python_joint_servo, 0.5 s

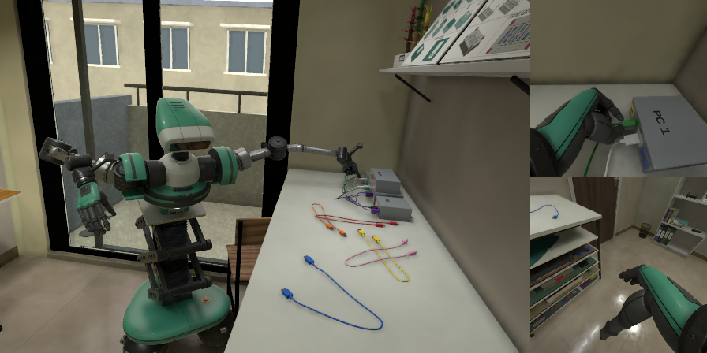R joints 84 130 -47 138 116 -48 45, 415 -337 72, 15 44 -88, 94 -34 -1, 96, tips 15 -12 123, 21 106 124, 4 106 125, -13 107 122, -28 104 102. L joints 33 107 -37 46 -111 61 -52, 270 953 37, 33 56 -76, 87 -49 1, 0, tips 10 -37 123, 17 -57 125, 6 -44 72, -10 -40 64, -21 -39 57. Torso joints 94. Base. Camera 1568 -480 568, -81 51 -29, 52 85 5
right.servo_j([1.471, 2.269, -0.814, 2.408, 2.017, -0.841, 0.787])
right.gripper.move(0.096)
right.move_thumb(0.015, -0.012, 0.123)
right.move_index(0.021, 0.106, 0.124)
right.move_middle(0.004, 0.106, 0.125)
right.move_ring(-0.013, 0.107, 0.122)
right.move_little(-0.028, 0.104, 0.102)
left.servo_j([0.576, 1.866, -0.653, 0.801, -1.932, 1.069, -0.916])
left.gripper.move(0.000)
left.move_thumb(0.010, -0.037, 0.123)
left.move_index(0.017, -0.057, 0.125)
left.move_middle(0.006, -0.044, 0.072)
left.move_ring(-0.010, -0.040, 0.064)
left.move_little(-0.021, -0.039, 0.057)
torso.move(0.094)
base.move(0.000, 0.000, 0.000)

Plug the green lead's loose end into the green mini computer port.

right.servo_j([1.472, 2.270, -0.815, 2.407, 2.017, -0.841, 0.786])
left.servo_j([0.631, 1.908, -0.730, 0.851, -1.900, 1.056, -0.912])
left.gripper.move(0.009)
left.move_thumb(0.018, -0.028, 0.124)
left.move_index(0.015, -0.063, 0.125)
left.move_middle(0.006, -0.044, 0.074)
left.move_ring(-0.010, -0.039, 0.065)
left.move_little(-0.021, -0.039, 0.060)
